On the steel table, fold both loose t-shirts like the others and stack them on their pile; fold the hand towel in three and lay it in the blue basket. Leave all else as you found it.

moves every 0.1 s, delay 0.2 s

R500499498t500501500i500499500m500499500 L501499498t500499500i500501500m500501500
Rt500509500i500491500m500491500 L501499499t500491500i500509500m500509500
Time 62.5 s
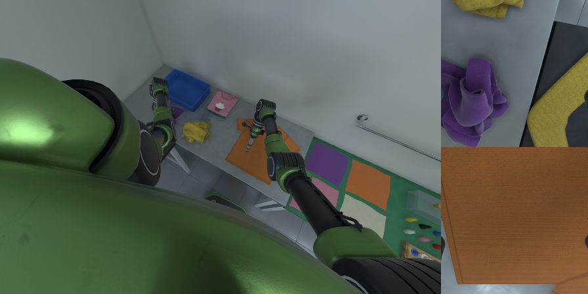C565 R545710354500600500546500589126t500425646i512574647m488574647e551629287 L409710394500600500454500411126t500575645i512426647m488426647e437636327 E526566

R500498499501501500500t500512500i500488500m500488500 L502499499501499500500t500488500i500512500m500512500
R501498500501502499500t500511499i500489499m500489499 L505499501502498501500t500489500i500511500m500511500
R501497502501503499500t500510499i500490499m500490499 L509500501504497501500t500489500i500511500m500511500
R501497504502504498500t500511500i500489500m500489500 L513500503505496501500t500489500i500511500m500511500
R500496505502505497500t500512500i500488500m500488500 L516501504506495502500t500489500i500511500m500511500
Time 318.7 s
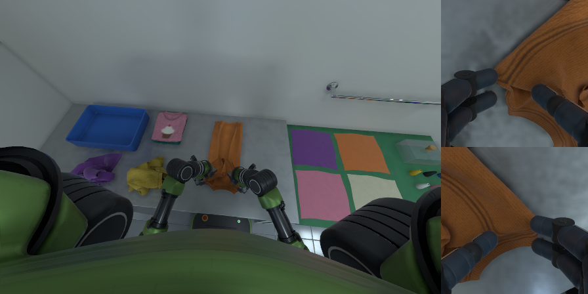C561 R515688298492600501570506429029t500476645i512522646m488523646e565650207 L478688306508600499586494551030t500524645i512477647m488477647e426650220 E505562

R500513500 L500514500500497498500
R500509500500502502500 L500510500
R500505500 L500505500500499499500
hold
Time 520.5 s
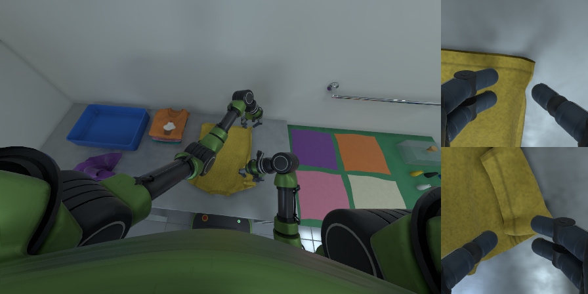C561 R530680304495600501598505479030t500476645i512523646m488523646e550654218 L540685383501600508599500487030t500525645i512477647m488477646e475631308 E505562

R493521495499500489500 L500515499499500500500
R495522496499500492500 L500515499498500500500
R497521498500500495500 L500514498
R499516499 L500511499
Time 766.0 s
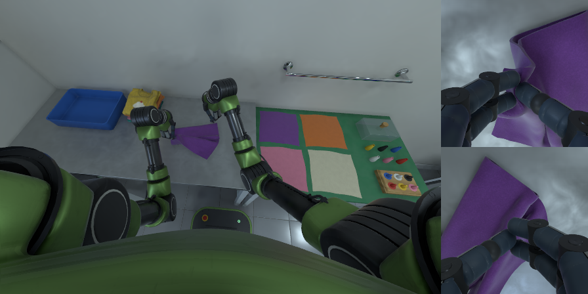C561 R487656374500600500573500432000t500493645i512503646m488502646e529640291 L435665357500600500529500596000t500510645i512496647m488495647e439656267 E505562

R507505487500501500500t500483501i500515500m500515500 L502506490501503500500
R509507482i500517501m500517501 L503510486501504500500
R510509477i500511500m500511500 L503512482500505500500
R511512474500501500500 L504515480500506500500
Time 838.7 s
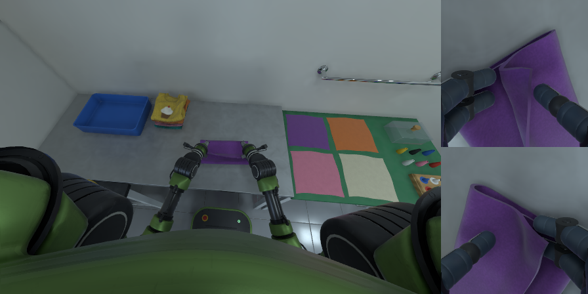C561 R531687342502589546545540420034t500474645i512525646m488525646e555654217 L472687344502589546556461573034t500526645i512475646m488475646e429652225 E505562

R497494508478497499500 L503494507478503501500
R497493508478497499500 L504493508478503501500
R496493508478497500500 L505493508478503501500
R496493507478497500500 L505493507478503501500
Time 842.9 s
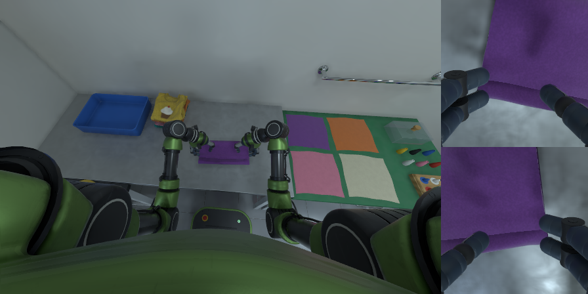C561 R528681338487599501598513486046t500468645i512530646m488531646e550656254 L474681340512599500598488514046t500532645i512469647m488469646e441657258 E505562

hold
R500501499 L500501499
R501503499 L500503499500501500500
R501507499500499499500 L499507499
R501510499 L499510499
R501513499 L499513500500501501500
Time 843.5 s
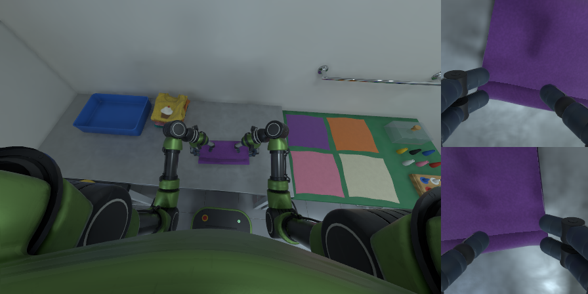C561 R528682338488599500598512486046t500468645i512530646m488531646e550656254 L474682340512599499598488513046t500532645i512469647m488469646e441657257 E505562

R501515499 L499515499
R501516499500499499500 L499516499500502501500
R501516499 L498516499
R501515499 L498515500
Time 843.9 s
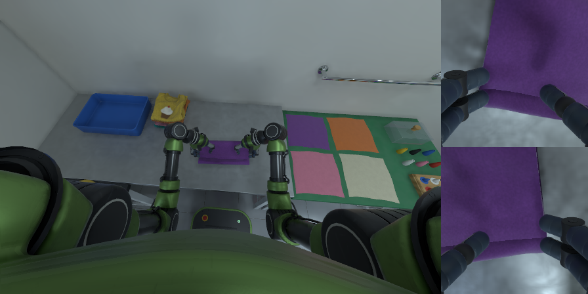C561 R529687338488599500598512487046t500468645i512530646m488531646e550656252 L474687340511599499599489512046t500532645i512469647m488469646e441657256 E505562

R501513500 L499513500501501500500
R501510500 L499510500
R501507499 L500507499
R500504499
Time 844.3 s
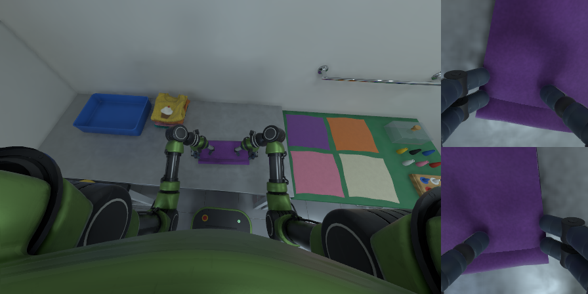C561 R529691338489599500599511487045t500468645i512530646m488530646e550656252 L474691341511599499599489510045t500532645i512470646m488470646e441657256 E505562

hold
Rm500502501 L500503500i500498501m500498501
Ri500501501m500502502
Rm500503502 L500503500500500500500
Rt500501501i500502501
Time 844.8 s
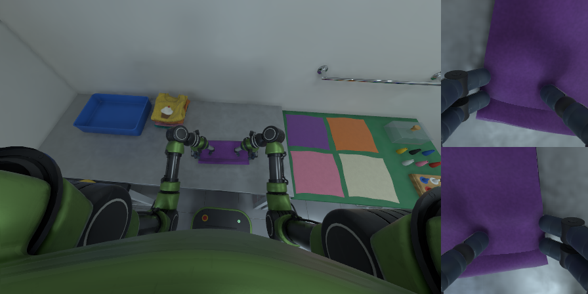C561 R529692338489599500599511487045t500468645i512530646m488530646e550657252 L474692341510599500599490510045t500532645i512470646m488470646e441657256 E505562

Li500497501m500497502
Rt500505500i500495500m500496501 Lt500495500i500504501m500503501
R499503500t500506500 L501503499m500504501
R498503500t500506500i500494500m500496501 Li500504500m500504500
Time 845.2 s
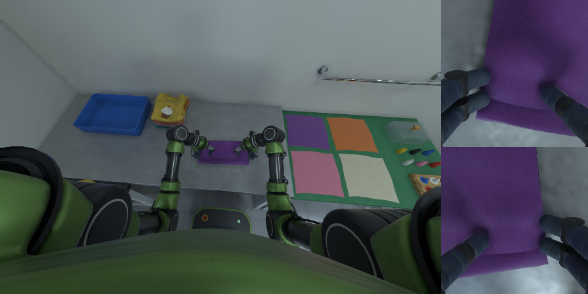C561 R529692339489599500599510487045t500468646i512531647m488530646e550657252 L474692341510600500599490510045t500532645i512470646m488470646e441657256 E505562

R497503500t500506500i500494500m500496501 L503503499t500495500i500505500m500504500
R497502499t500506500i500494500m500496501 L503503500m500504500
R497502499t500506500i500494500m500496501 L504503500t500495500i500504501
R497502499t500507499i500494499m500496500 Lt500495500i500504501m500503501
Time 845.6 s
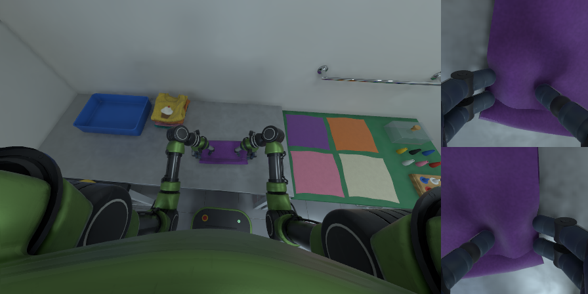C561 R528692339489599500599511487031t500474646i512523647m488522646e550656252 L474692341510600500599490510033t500526645i512477646m488476646e441657256 E505562

R497502499t500507499i500494499m500496500 L504502499t500495500i500504500m500503501
R497502499t500507499i500494499m500496500 Lt500495500i500505500m500503501
R497502499t500502500i500495500m500497501 L504503499t500495500i500505500m500503501
R497502499i500495500m500497501 L504503499t500494500m500503501
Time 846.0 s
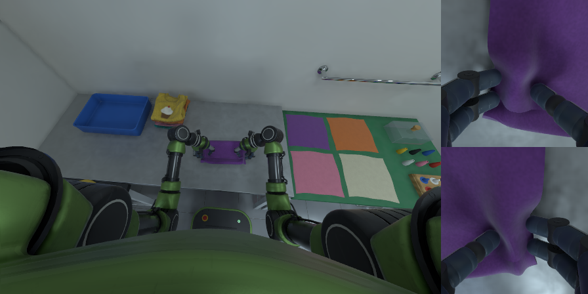C561 R527692339489599500599511487021t500479646i512517646m488517646e550656252 L475692341510599500599490510024t500522646i512481646m488480646e441657256 E505562

R497502499i500495500m500496501 L504503499t500494500i500504501m500504501
R497502500t500500499i500494499m500496500 L503503499t500494499i500505500m500504500
R497502500i500494499m500495500 L502503499t500493499i500505500m500504500
R497502500i500494499m500495500 L502503499i500506499m500504500
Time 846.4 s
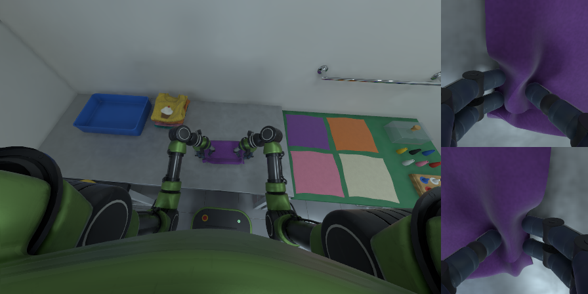C561 R526692339489599500599511487018t500479646i512515647m488514646e550656252 L476692341510599500599490510017t500518646i512484647m488484646e441657256 E505562

Ri500494500 Lt500499500i500506500m500504501
Rt500501500i500494499m500496500 Li500501500m500504501
Rt500501500i500493499m500495500 Lm500505500
Ri500493499 Lm500506500
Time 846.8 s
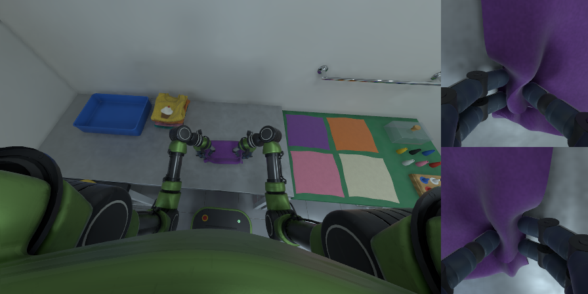C561 R526692339489599500599511487015t500477646i512511648m488509646e550656252 L477692341510599500599490510012t500517646i512487647m488488647e441657257 E505562

Rt500501500i500493499m500495500
Ri500492499m500495500 Lt500498499m500503500
Ri500492499m500494500 Lt500490496i500506497m500506497
Ri500496498m500498499 Lt500483493i500512496m500511495
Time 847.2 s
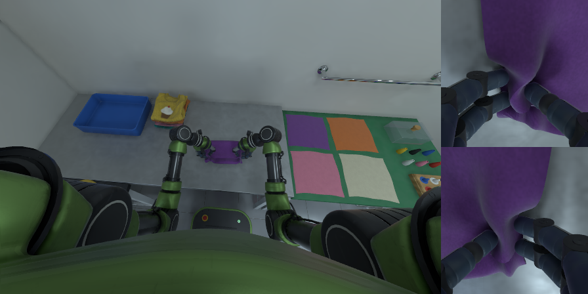C561 R526692339489599500599511487014t500476646i512508648m488506647e550656252 L477692341510599500599490510012t500518646i512486647m488491647e441657257 E505562

R500502499500500499500t500511497i500491496m500494497 Lt500478490i500516494m500515493
Rt500519494i500486493m500489494 L500502499
Rt500523491i500482491m500485492 Li500514494
Lm500513494
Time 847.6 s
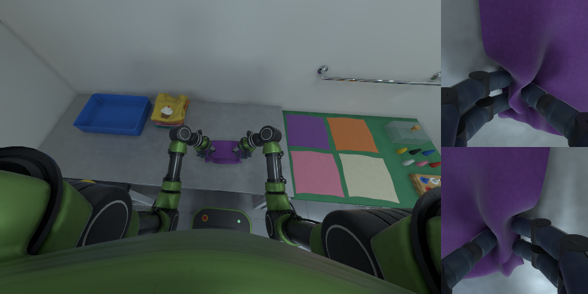C561 R526692339489599500599511487010t500477646i512505648m488504646e550656252 L477692341510599500599490510006t500514645i512489646m488493646e441657256 E505562

R500501499500500500500
Rm500486493
R500500499 L500501499
R500499499501500500500 L500500499
R500497499 L500497499501500500500
R501494499502500499500 L499494499502500501500
R501490499502500499500 L499491499503500501500
R502487500503500499500 L499488499503500501500
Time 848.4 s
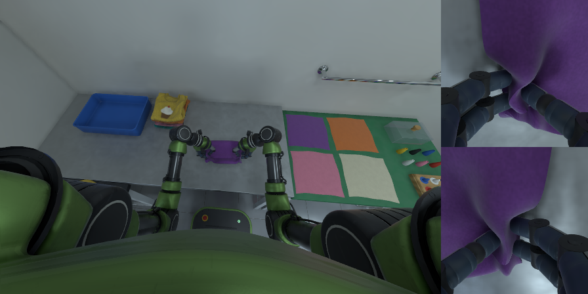C561 R526692339489599501599511488008t500479645i512504647m488504646e550657252 L477691341510599500599490510006t500514645i512489646m488493646e441657256 E505562

R502486500504500499500 L499485499503500501500
R502484500504500498500 L499484499504500501500
R501484499505500498500 L499483499505500501500
R501483499506500498500 L499483499506500501500
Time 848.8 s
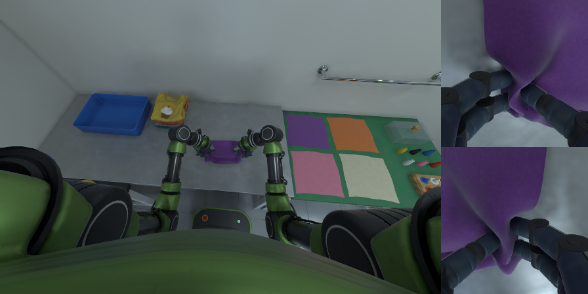C561 R526687339491599505599510488007t500479645i512504647m488504646e550657251 L476687341509600504599491510005t500514645i512489646m488493646e441657255 E505562

R501483499507500499500 L499483500507500501500
R502483500507500499500 L498483500507500502500
R502483500507501498500 L498483500507500502500
R502484501506501498500 L499484500506500502500
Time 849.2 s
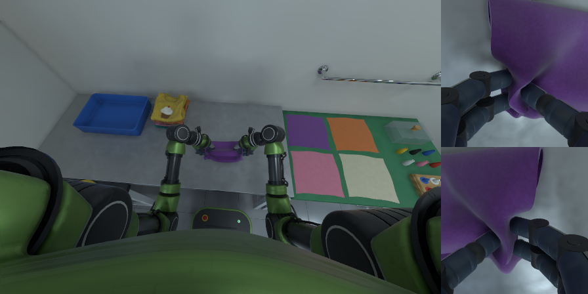C561 R527682339493599512599509489008t500479645i512504647m488504646e550657249 L476682341508599511599491509005t500514645i512489646m488493646e440657253 E505562

R501486500505500498500 L499486500505500501500
R501488500504500499500 L499489500504500501500
R501492500503500499500 L499492500503500501500
R501495500 L499494500
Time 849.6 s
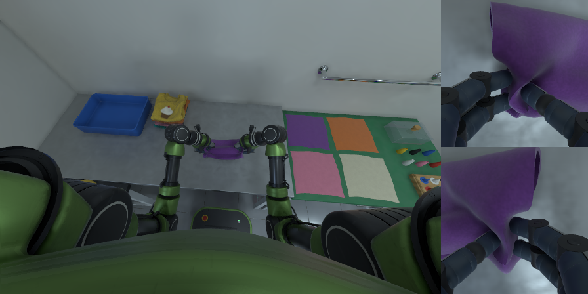C561 R527677340495598518599507489008t500479645i512503647m488504646e550657248 L476677342506598517599492509005t500514645i512490646m488493646e440657252 E505562

R501497499 L499497500502500500500
R501499499501500500500
hold
R501500499
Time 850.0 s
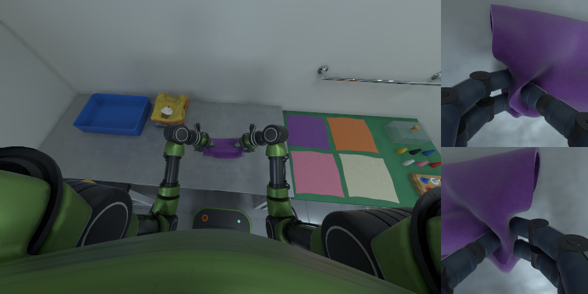C561 R527675340495598520599507489008t500479645i512503647m488504646e550657248 L476675342506598520599492508005t500514645i512490646m488493646e440657252 E505562

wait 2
R501499499 L499499499
R500498500 L498498500
R500495501501501499500 L498495501501499500500
R499492502502501499500 L497492503502499500500
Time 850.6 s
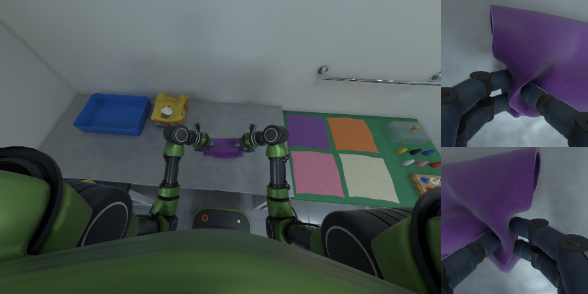C561 R527675340495598521599507489008t500479645i512503647m488504646e550657248 L476675342506598521599492508005t500514645i512490646m488493646e440657252 E505562

R498489503503502499500 L496489505503499500500
R497486504504502499500 L494485507503499500500
R495482506505502499500 L493482509504499500500
R494479507505502499500 L491479510505499500500
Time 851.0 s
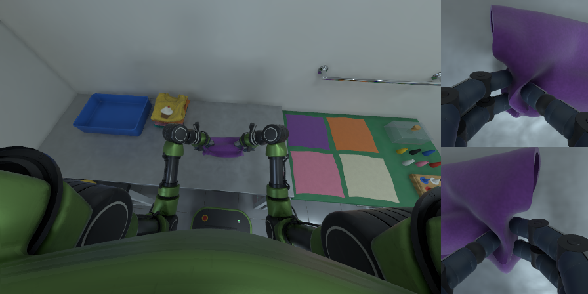C561 R526672341496597523599507488008t500479645i512503647m488504646e550657248 L475672343506597523599491509005t500514645i512490646m488493646e440657253 E505562

R492476509506502499500 L490477511506499500500
R491476509507503499500 L488475513507499500500
R489475509507503499500 L487475515507499500500
R488476510506503499500 L486476515506499500500
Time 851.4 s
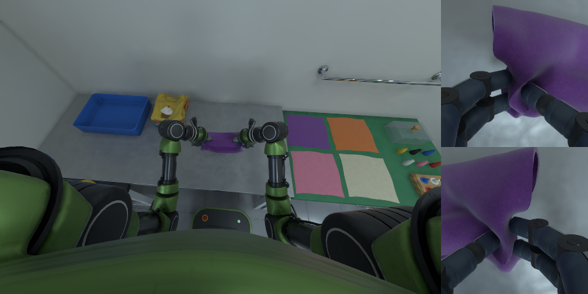C561 R525666343497596528599507487008t500479645i512503647m488504646e549657251 L473666347507596528599490509005t500514645i512490646m488493646e441657255 E505562

R487476511505503498500 L484476515505499500500
R486477511504504498500 L483476516505499500500
R484477511504504498500 L482477516504499500500
R483478511504504499500 L481478517504499500500
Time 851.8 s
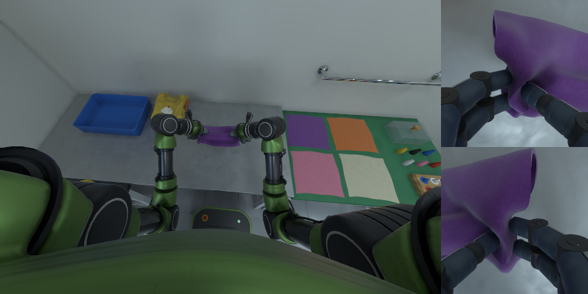C561 R520657348500593536598506484008t500479645i512503647m488504646e548656256 L468657353507593535599489509005t500514645i512490646m488493646e441657262 E505562

R482478511505504499500 L480478517504499500500
R480479511505504499500 L479479517504500499500
R479479511504504498500 L478479517504500499500
R479481510504504498500 L477481516504500500500
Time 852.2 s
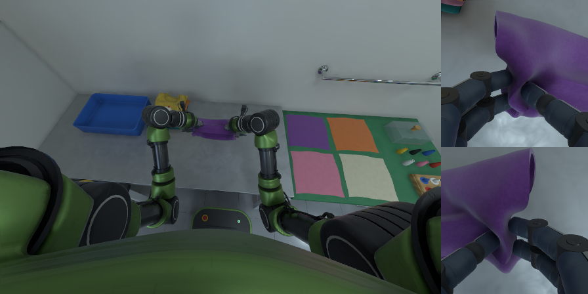C561 R514650352503592540598505479007t500479645i512503647m488504646e545654262 L463649359508592539599488509005t500514645i512490646m488494646e440656270 E505562

R480483510 L478483515504499500500
R482485508503503499500 L480485514504499500500
R485488507503502499500 L483488511
R488490505503502499500 L486490509502500500500
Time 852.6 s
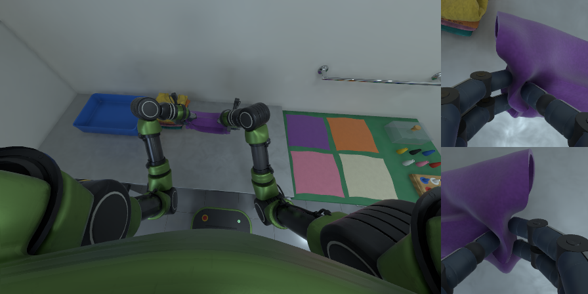C561 R508644355506590543597505476007t500479645i512503647m488504646e541653267 L457644364509590543599486509005t500514645i512490646m488494646e439654275 E505562

R491493504502502499500 L489492507
R494495502 L492494505
R497497501 L495496503501499500500
hold
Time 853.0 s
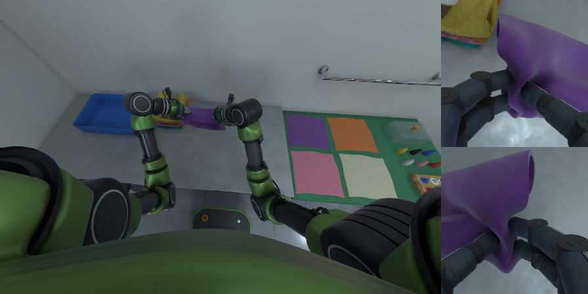C561 R502640358508588546597504474007t500479645i512503647m488504646e538651271 L452640368509589545599485508005t500514645i512490646m488494646e437653280 E505562

hold
hold
hold
B501501502
B507506511
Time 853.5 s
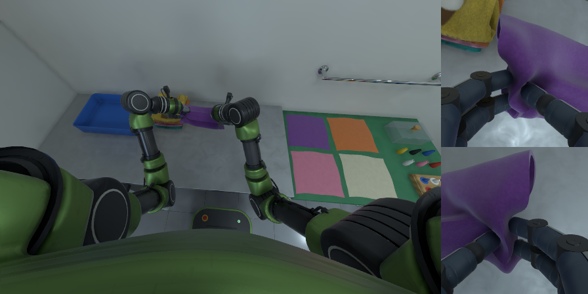C561 R501640359509588546596504474007t500479645i512503647m488504646e538651271 L451640368509588546599485509005t500514645i512490646m488494646e437653280 E505562

B516514525
B525523540
L494503504500500500500 B532530553
B538536563
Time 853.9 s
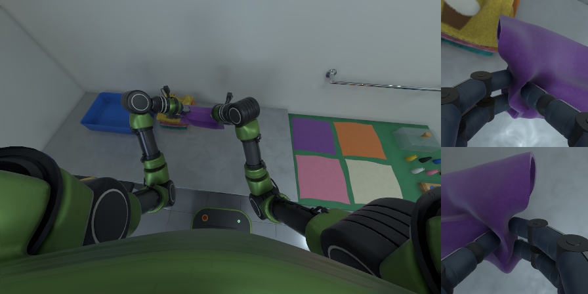C561 R501639360508588547596505474007t500479645i512503647m488504646e537651271 L450639369509588546599486509005t500514645i512490646m488494646e437653281 E505562

B541540569
B541541570
B540539568
B536536562
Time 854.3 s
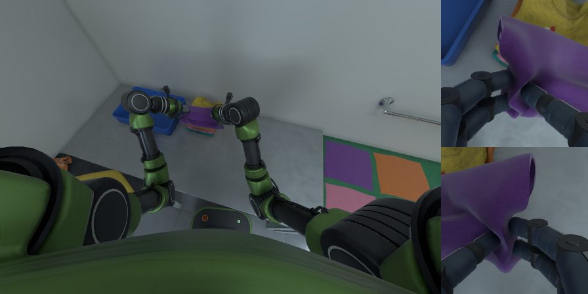C561 R501640358509588546596504474007t500479645i512502647m488503646e537651270 L451640368509588546599486508005t500514645i512491646m488494646e437653279 E505562

L500498497 B530530552
B523522539
B515513524
hold
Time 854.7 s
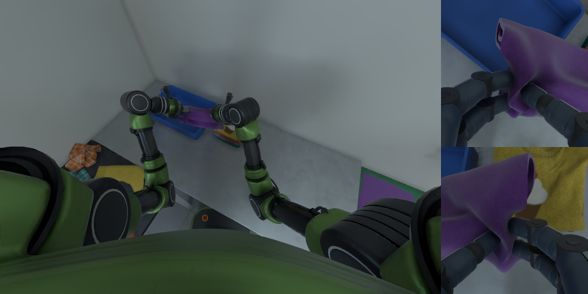C562 R502640358509588546596504474007t500479645i512502647m488503646e539651269 L452640368510588546599485508004t500514645i512491646m488494646e438653278 E505562

hold
hold
hold
hold
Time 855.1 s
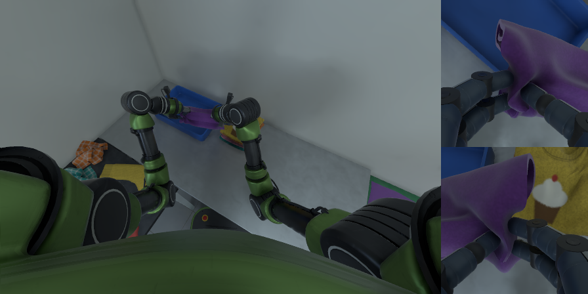C561 R502640358509588546596504474007t500479645i512502647m488503646e537651271 L451639368509588546599486508004t500514645i512491646m488494646e437653280 E505562

hold
R501500500
hold
hold
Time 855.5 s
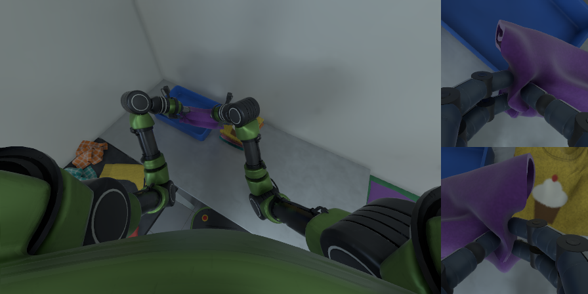C561 R502640358509588546596504474007t500479645i512502647m488503646e538651271 L451640368509588546599485508004t500514645i512491646m488494646e437653279 E505562

hold
hold
hold
R499499500 L499499501500500500500
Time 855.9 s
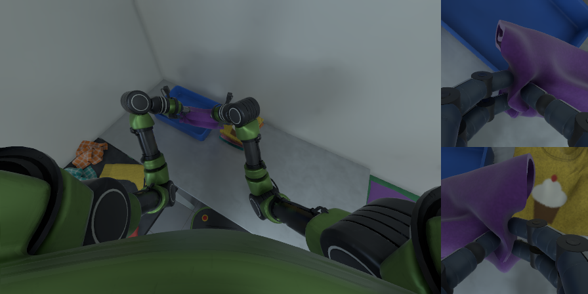C561 R501640359509588546596504474007t500479645i512502647m488503646e537651271 L451640368509588546599486508004t500514645i512491646m488494646e437653280 E505562

R498499501500501500500 L497499502500501500500
R495499504501502500500 L494499506501502500500
R492500508501504500500 L490500511501503499500
R487501512502505499500 L486500517501505499500
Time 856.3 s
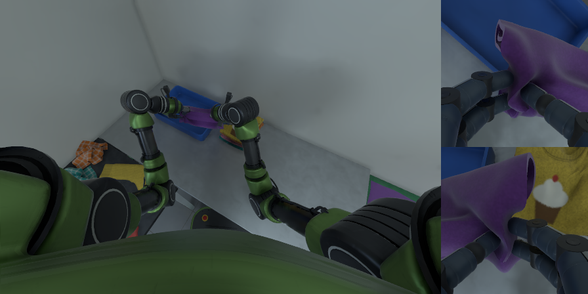C561 R501640359509588546596504473007t500479645i512502647m488503646e537651271 L451640369510588546599485507004t500514645i512491646m488494646e437653280 E505562

R484501515502507499500 L482500521501506498500
R480501518502508499500 L478501526502507498500
R478501521503509499500 L476501531503508498500
R477502524503510499500 L475502534503509498500
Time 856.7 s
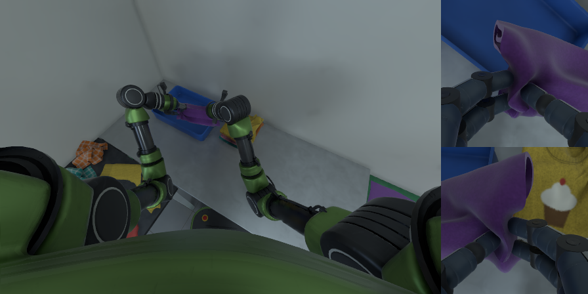C561 R496640364513587547594504466007t500479645i512502647m488503646e534649274 L446640376515587546599483500004t500514645i512491645m488494645e433651286 E505562

R476504526503511499500 L475503536503510498500
R477505527503512499500 L476504537503511498500
R477505526504512499500 L477504538503511498500
R478505526504512499500 L478504538503510498500
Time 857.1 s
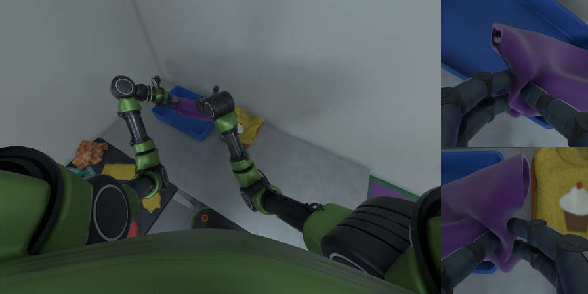C561 R487641373520586547589504455006t500479645i512502647m488503646e527646279 L438642388523585547597481488004t500514645i512491645m488494645e428646296 E505562

R479506526504511498500 L480505538503510498500
R481507526503509499500 L483506538503508499500i500511495
R483509526501506499500 L484507538502506501500
R484511526500504500500 L486510538502503504500
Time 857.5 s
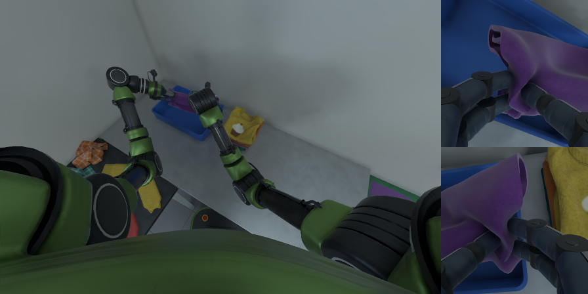C561 R480644383528584547583504444006t500479645i512502647m488503646e521641284 L432644402531583546594478476004t500514645i512491645m488495645e423638306 E505562

R485514526499502500500 L488512538502502505500
R487516525499502500500 L491515537502501505500
R488518524499501500500 L492516535502501505500
R490517522499501500500 L494516531502501505500
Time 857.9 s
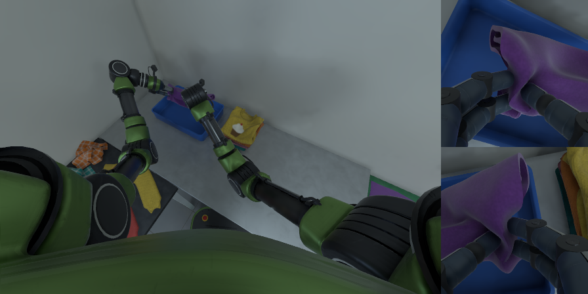C561 R474648392529584546581503441006t500479645i512502647m488503646e517635290 L428648415529584546594482472004t500514645i512491645m488495645e421630315 E505562

R492516519499501500500 L496515527
R495513515499501500500 L497512522501501504500
R496511511499501500500 L498509518
R498508507 L499506512
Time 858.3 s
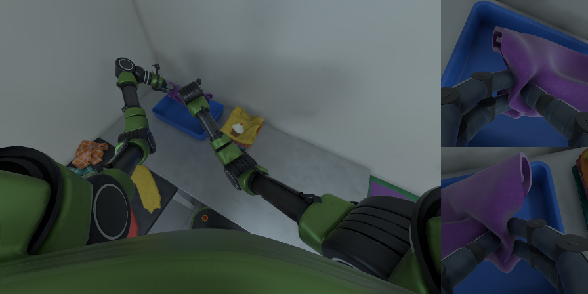C561 R471654399530584544580502441006t500479644i512502647m488503646e514631294 L427654425527585546595487470004t500514645i512491645m488495645e420623322 E505562

R499505504 L499504507
L499501503501500501500
L500499501
R502500499
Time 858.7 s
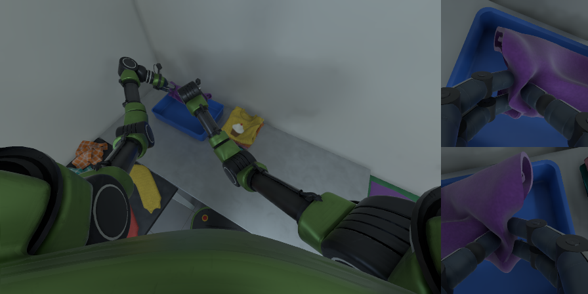C561 R470656402530585544580502440006t500479644i512502647m488503646e514629296 L427656428525585546595488470004t500514645i512491645m488495645e420620324 E505562

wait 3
R502501499 L500499499
R502502499499500500500 L500500500500499501500
R502504499498500500500 L500503500
R503505500498501500500 L501505501499500502500
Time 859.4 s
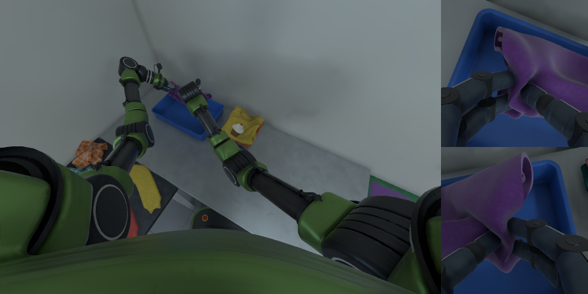C561 R470656402530585544580502440006t500479644i512502647m488503646e514629296 L427656428525585547595489470004t500514645i512491645m488495645e420620325 E505562

R503508501497501500500 L501507501499500503500
R504510501497501501500 L502508502498500504500
R504512502496501501500 L502511502498500504500
R504515502495501501500 L502513502497501505500
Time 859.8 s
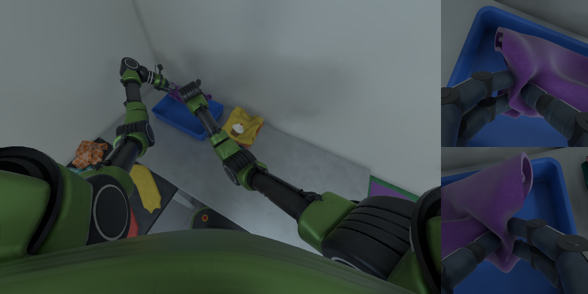C561 R470658402530586541580501440006t500479644i512502647m488503646e514628297 L427659429523586546595491470004t500514645i512491645m488495645e421619325 E505562

R503516502494501501500 L502515502497501506500
R504519502493502501500 L502517502496500506500
R504520501492502501500 L502518502496500507500
R503520501492502502500 L501518502496500507500
